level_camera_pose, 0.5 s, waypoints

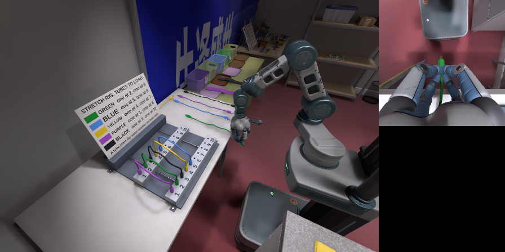R 301 712 705, 18 98 -10, -95 14 -28, 4, tips 0 -10 157, 10 0 158, 0 13 159, -14 0 159. Base. Camera 1515, 1 66 75, 100 -1 0
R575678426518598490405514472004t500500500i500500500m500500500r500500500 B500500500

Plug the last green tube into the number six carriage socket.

R580645424504600498410502457000t500505498i491500495m500488494r512500494
